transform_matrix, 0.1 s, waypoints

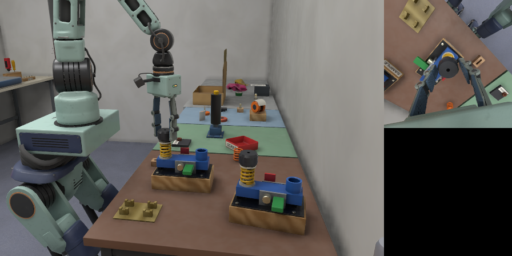R 308 22 177, 0 0 -100, -84 55 0, 58. Base. Camera 545 -907 483, -15 94 -29, 99 16 -1
matrix: -0.546 -0.838 -0.001 0.308 -0.838 0.546 -0.002 0.022 0.002 0.000 -1.000 0.177; gripper: 0.058
base: 0.000 0.000 0.000

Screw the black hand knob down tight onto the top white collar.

matrix: -0.124 -0.992 -0.012 0.308 -0.992 0.124 0.001 0.022 0.001 0.012 -1.000 0.176
